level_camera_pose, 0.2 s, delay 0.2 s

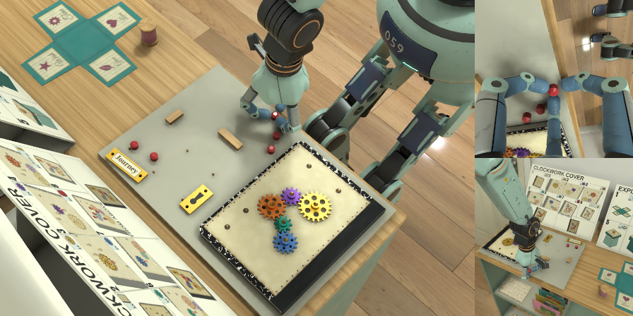R 96 905 629, -1 100 0, 100 1 0, 18, tips 0 -16 132, 16 9 134, -14 8 132. Camera 1713, 3 86 51, 100 -3 0
R524726407499600500600501500018t500500500i500500500m500500500

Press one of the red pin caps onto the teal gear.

R524726407499600500600501500011t500506501i500500499m506496500
